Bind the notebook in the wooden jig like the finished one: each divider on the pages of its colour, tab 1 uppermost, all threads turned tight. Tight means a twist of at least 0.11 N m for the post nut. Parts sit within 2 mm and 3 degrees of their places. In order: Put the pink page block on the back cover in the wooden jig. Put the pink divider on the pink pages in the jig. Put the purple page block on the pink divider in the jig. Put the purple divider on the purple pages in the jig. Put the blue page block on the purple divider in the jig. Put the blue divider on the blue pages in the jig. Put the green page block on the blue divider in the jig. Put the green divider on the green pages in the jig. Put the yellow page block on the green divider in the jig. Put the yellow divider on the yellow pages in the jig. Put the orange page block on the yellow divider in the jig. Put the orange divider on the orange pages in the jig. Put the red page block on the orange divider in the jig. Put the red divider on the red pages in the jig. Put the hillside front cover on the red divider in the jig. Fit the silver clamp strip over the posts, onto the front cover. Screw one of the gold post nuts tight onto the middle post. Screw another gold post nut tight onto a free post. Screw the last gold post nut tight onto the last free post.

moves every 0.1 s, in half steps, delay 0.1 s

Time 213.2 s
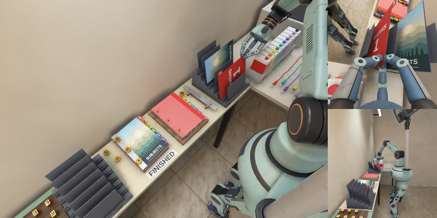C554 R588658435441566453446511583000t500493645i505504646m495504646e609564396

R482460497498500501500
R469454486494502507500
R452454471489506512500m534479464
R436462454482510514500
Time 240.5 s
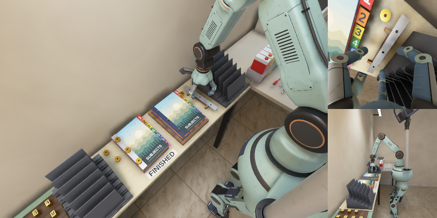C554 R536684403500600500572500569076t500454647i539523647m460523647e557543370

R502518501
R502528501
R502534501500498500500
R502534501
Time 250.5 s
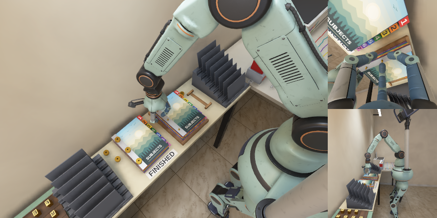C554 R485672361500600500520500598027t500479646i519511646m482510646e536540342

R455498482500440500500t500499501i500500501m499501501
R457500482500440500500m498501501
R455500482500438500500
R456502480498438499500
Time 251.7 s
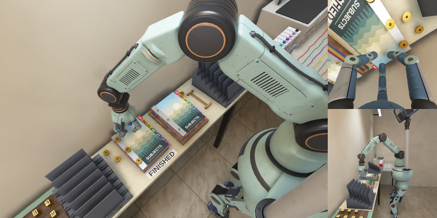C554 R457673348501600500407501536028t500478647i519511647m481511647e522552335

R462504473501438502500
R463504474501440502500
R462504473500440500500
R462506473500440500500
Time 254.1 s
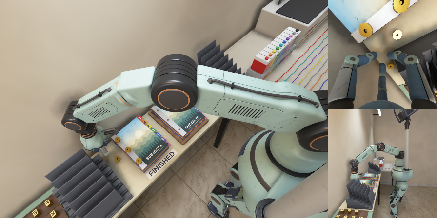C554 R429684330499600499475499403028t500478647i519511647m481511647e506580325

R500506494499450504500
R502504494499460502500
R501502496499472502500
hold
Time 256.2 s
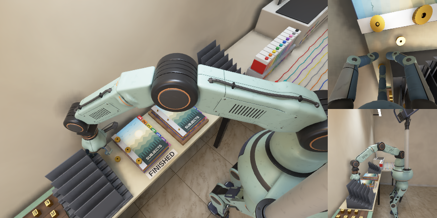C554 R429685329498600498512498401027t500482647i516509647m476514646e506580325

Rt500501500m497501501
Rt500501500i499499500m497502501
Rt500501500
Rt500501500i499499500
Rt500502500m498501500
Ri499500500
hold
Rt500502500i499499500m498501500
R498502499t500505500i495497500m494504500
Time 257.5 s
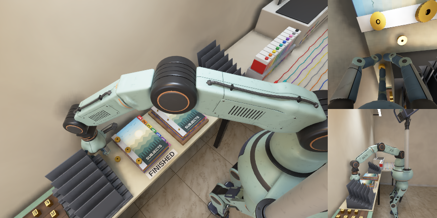C554 R427687329497600499512499401025t500490646i509505647m465521647e505581325

R494506498504500501500
hold
hold
hold
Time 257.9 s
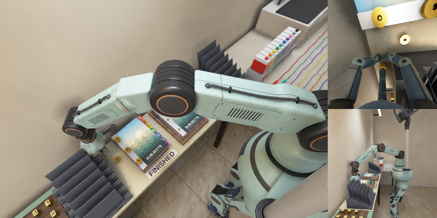C554 R426688329497600501512502401025t500490646i509505647m464521647e505583324

Rm490505500
Rm484509500
hold
hold
hold
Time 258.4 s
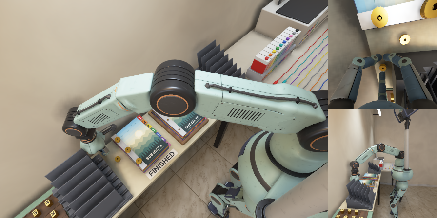C554 R426688329497600501512502401035t500490646i509505647m451528647e505583324

hold
hold
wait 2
R498508499
R498514499
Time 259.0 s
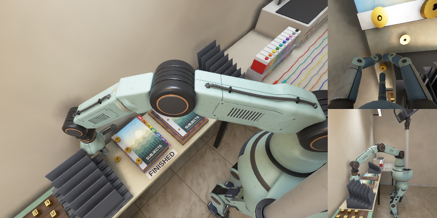C554 R426688329497600501512502401037t500490646i509505647m449530647e505583324

R498518499
R498518501
R500514500
R500508500
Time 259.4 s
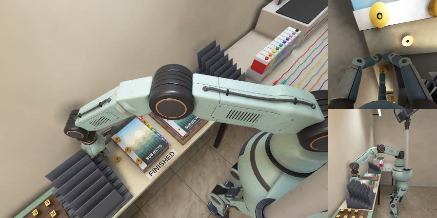C554 R426692329497600501512502401037t500490646i509505647m449530647e504586324

hold
hold
R500500500
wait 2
R500502500
R500504500
R500506500
Rm499501500
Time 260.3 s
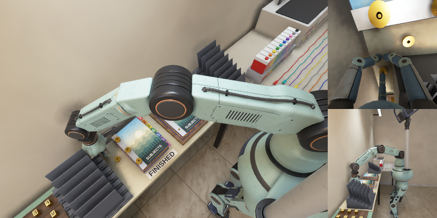C554 R426693329497600501512502401037t500490646i509505647m449530647e504587324

R502506501m498501500
hold
hold
Rm498500501
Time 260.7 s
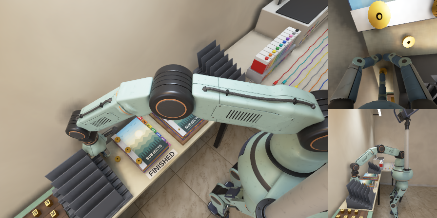C554 R426693329496600501512501401038t500490646i509505647m448530646e504587324

Rm507495501
R500506500501500498500m518489501
R500506500
R502506501m515491500
hold
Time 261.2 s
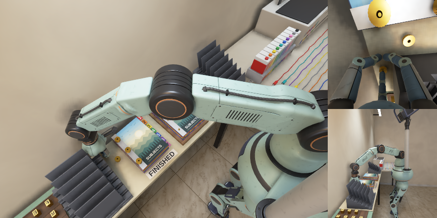C554 R426693328495600500512501401032t500490646i509505647m455526647e504587324

hold
hold
hold
hold
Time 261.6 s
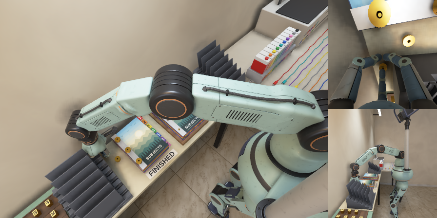C554 R426693329496600500512501401027t500490646i509505647m462522647e504587324

hold
hold
hold
R505508503
R509508504
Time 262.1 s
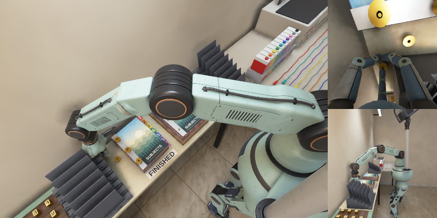C554 R426693329496600500512501401026t500490646i509505647m463521647e504587324

R514508508
R516506510
R518506511
R518506511
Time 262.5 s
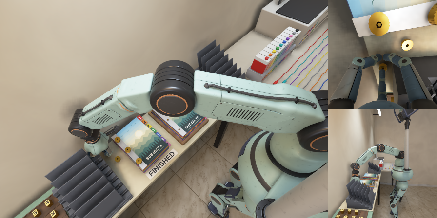C554 R428693330496600500512501401027t500490646i509505647m461522647e504584325

R518506511
R518506509
R518506509
R516506508
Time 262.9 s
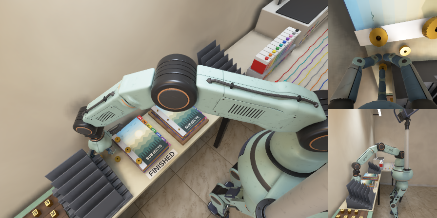C554 R431693332496600500512501401027t500490646i509505647m461522647e505581326

R514506508
R511506507
R507502504
R503496503
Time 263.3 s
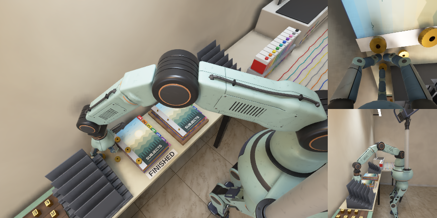C554 R434693333496600500512501401026t500490646i509505647m462521647e506579327

R502488501m506497500
R500478500m506497499
R500484500
hold
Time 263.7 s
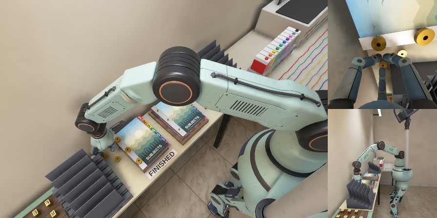C554 R434689334496600501512501401022t500490646i509505647m468518646e507577327

R500500500
hold
Rt500489500i510506500m511494501
R499498498500502500500t500488500
R495496495500504500500
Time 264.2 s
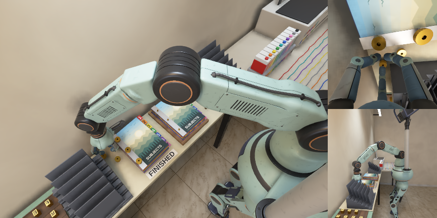C554 R434689334497600501512501401024t500484647i513507647m474515647e507577327

R490492491500508500500
R485488488499512498500
R481488485499516498500
R480490482499518498500
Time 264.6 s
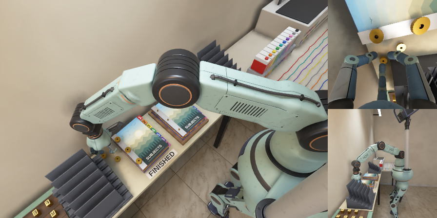C554 R432687332497600501506501400028t500478646i519511647m480511647e507578326

R480492482499518498500
R481494487499516498500
R486498490499512498500
R489498493498508499500
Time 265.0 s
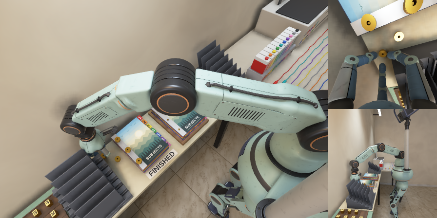C554 R427686328500600500492500400028t500478646i519511647m480511647e505582324

hold
R499500498500502500500
hold
hold
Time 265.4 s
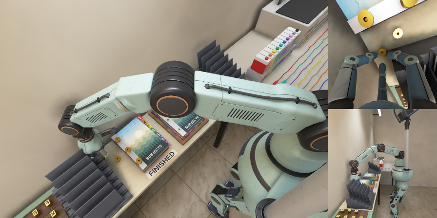C554 R426685328500600500489499401028t500478646i519511647m480511647e504584323

R500500500
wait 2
R498512499
R498526499
R498538499502500499500
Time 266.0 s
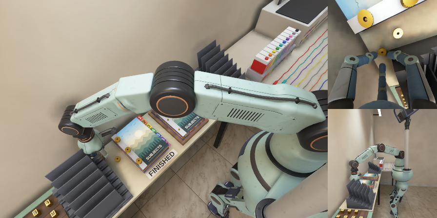C554 R426686328499600499489499401028t500478646i519511647m480511647e504584324

R498544499
R501536498
R501524498
hold
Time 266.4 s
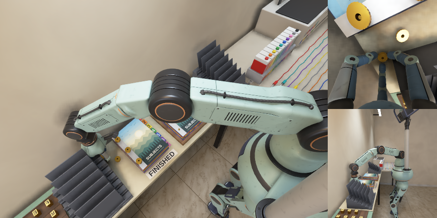C554 R426694328500600500489500401028t500478646i519511647m480511647e503590323

hold
hold
Rt500505500i495497500m505497500
hold
Rt500505500i495497500m505497500
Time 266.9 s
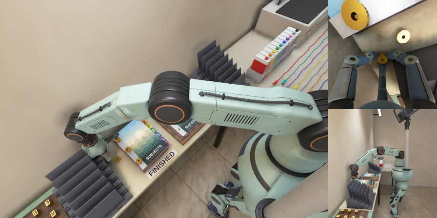C554 R426695328500600500489500401026t500479647i518510647m481511647e503591323

Rt500501500i499499499m502499499
R500502500t500503498i495497497m506497497
Rt500506497i491495495m509495495
R500500500
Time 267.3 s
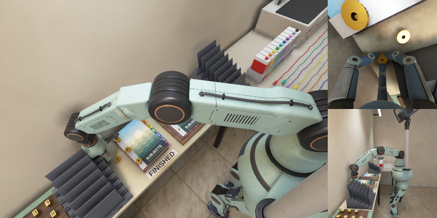C554 R426695328500600500489500401020t500482647i516509647m484509647e503591323

R502494501
R505484503i493496497m507496497
R510468509502496501500
R517454515502494501500
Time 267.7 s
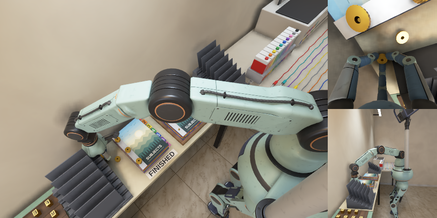C554 R427693328500600500489500401019t500482646i515509646m485509646e503590324

R531444525502488501500
R546438537500478500500
R563444545501470498500
R577452551502464499500
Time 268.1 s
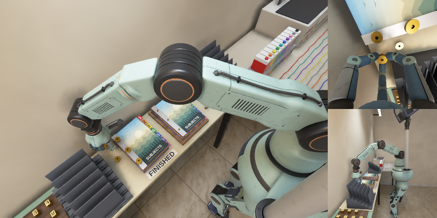C554 R435681335499600501502501400019t500483646i515509646m485509646e508574326

R587464554502460499500
R594476552501456498500
R597486548501456498500
R599488549501458498500
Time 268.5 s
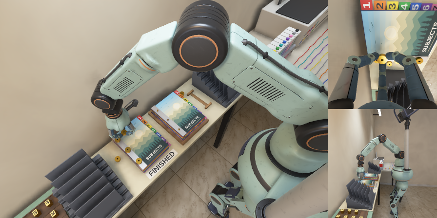C554 R452675345499600501529502404019t500483646i515509646m485509646e518556333

R603492548501458498500
R604496546501458498500
R604500544501458496500
R599506541501460496500
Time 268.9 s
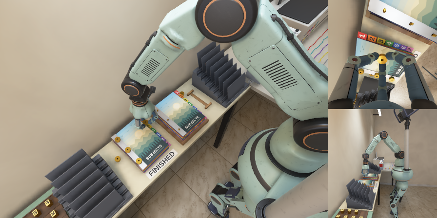C554 R477673356499600501561502420019t500483646i515509646m485509646e530544339

R586514535501466498500
R571520529501472498500
R549518519501480498500
R528516512501488498500
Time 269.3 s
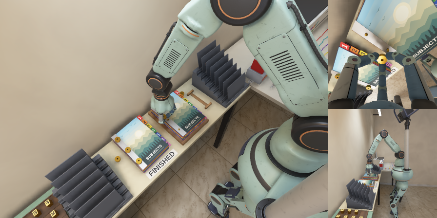C554 R494676363499600501578501437019t500483646i515509646m485509646e537540344

R513510505501494498500
hold
Ri493495497m506495497
hold
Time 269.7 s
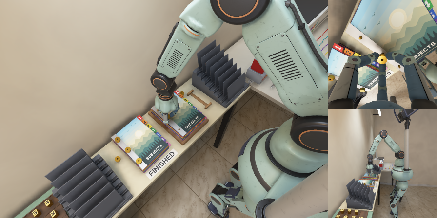C554 R497678365500600501580501441019t500483646i515509646m485509646e538540346

hold
R500502500
R502506501
R502508501
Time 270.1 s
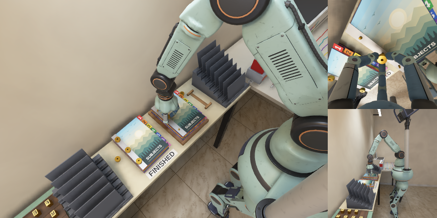C554 R497678364500600501580501440019t500482646i515508647m485508647e537540346

R502510499
R502510499
R502508501
R500506500
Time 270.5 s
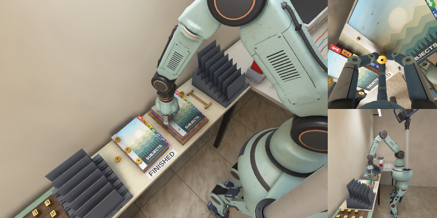C554 R497680364500600501580501440019t500482646i515508647m485508647e537541346

R500504500500506500500
R500502500499546502500
R500500500499588502500
R500500500498606499500
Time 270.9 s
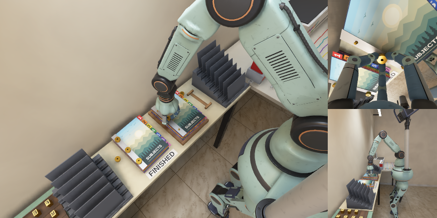C554 R497681364499600501564501423019t500482646i515508647m485508647e536542346

R500500500498610499500
R500500500500612500500
R500500500500612500500
R502500501500610500500
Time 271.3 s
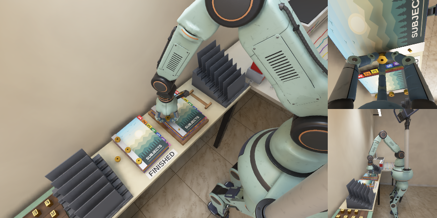C554 R497681364500600501487501401019t500482646i515508647m485508647e536542346

R502500501499610502500
R502500501498610501500
R502500501498612499500
R502500501498612499500
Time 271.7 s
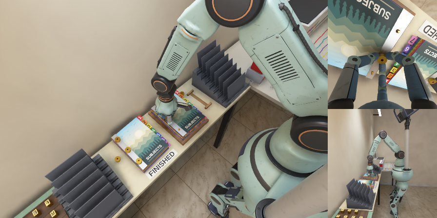C554 R497681364500600500418500443019t500483646i515508647m484509647e536542347

R500500500500610500500
R502500501500610500500
R502500501500610500500
R502500501499610502500
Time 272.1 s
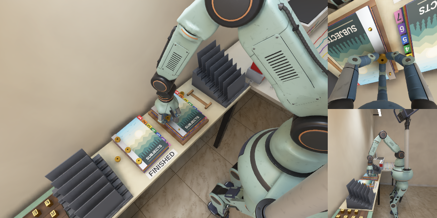C554 R497681365501600500403501522019t500483646i515508647m485509647e536542347

R501500498499612502500
R501498498498612499500
R500500500498612499500
R500500500499610502500
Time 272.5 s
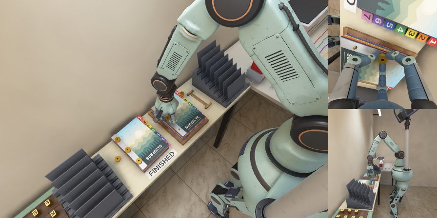C554 R497681364500600500443501582019t500483646i515508647m485509647e536542347

R501498498499610502500
R500498500500612500500
R500500500500612500500
R501500498500610500500
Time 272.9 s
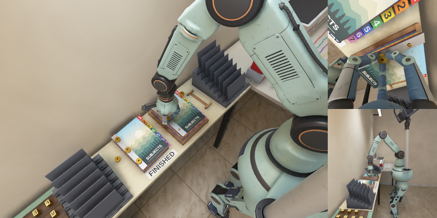C554 R497681365500600500522500597019t500483646i515508647m485509647e536542347

R500498500499608502500
R500498500499610502500
R500500500498612501500
R500500500498610499500
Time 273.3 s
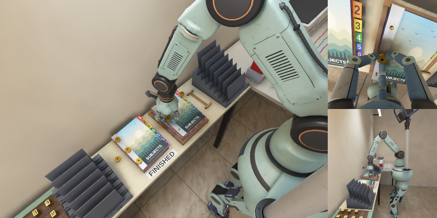C554 R497681364499600500587500549019t500482646i515508647m485509647e536542347

R500498500500604500500t500506497i492496496m505494497
R500498500500564500500
R500498500500524500500
hold
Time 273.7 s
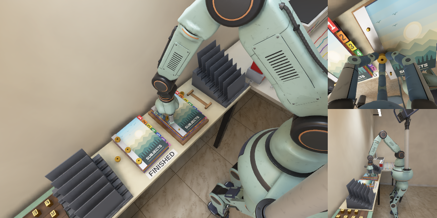C554 R497681364500600500598500481019t500482646i515508647m484508647e536542347

hold
R500500500500454500500t500505498i495497497m504496498
R500500500500408500500t500502499i498499499m502499499
R500498500500392500500t500499500i501500500m499501500
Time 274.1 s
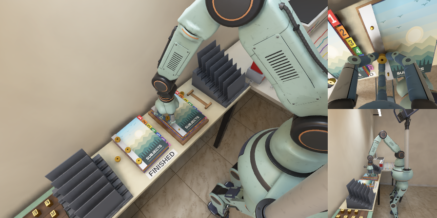C554 R497681365500600500600500504019t500482646i515509647m484507647e536542347

R500498500502390501500t500497500i503501500m498502500
R500500500502388501500t500497500i503501500m497502500
R501500498501390498500
R500500500501388498500i502501500
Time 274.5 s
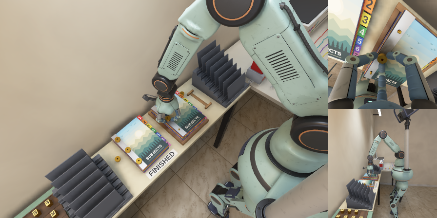C554 R497681364499600500564500577025t500479646i517510647m482509647e536542347

R500500500500388500500m500501500
R500500500500388500500
R500500500500390500500
R500500500500390500500
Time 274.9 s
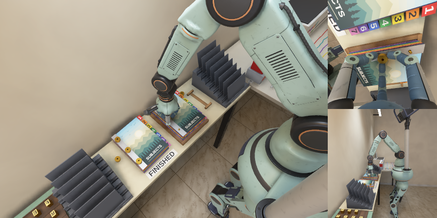C554 R497681364500600500485500599027t500479646i519511647m481510647e536542347

R500500500500390500500
R500500500502390499500
R500500500502388499500
R500500500500388500500
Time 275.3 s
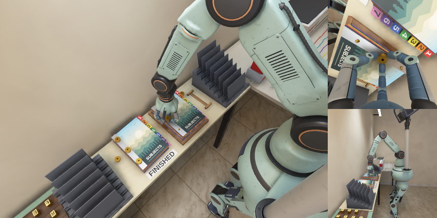C554 R497681364500600500418500557027t500479646i519511647m481511647e536542347

R500500500500388500500
R500500500501390498500
R500500500501388498500
R500500500500390500500
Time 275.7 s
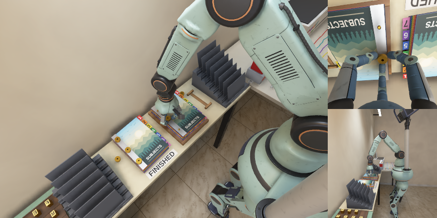C554 R497681364501600500403501476027t500479646i519511647m481511647e536542347

R500500500502390501500
R500500500502388501500
R500500500500388500500
R500500500501388498500
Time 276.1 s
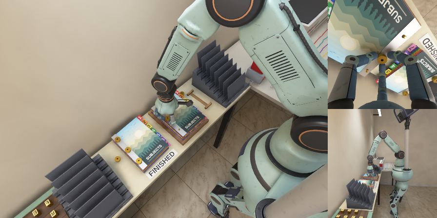C554 R497681364500600500452500412027t500479646i519511647m481511647e536542346

R500500500502388499500
R500500500500390500500
R500500500500390500500
R500500500500390500500
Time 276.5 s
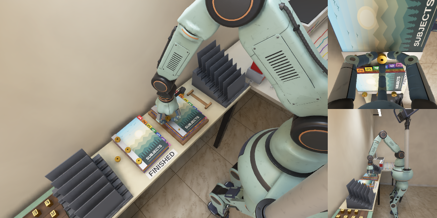C554 R497681364500600500533500406027t500479646i519511647m481511647e536542347

R500500500500396500500
R500500500502436501500
R500500500502478501500
R500500500500496500500
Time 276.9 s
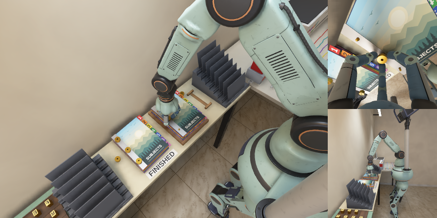C554 R497681364500600500580500440027t500479646i519511647m481511647e536542347

hold
hold
Rt500505500i495497500m505497500
hold
Rt500505500i495497500m505497500
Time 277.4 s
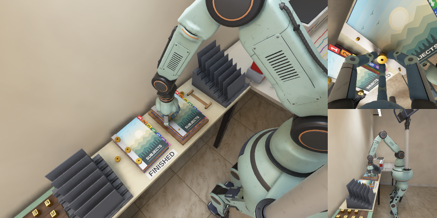C554 R497681364500600500581500441025t500480646i518510647m482510647e536542347

Rt500499500i495497500m501500500
Rt500504498i495497497m506497497
Rt500508496i491495494m510494494
R500500500500508500500
R500500500500546500500i492495496
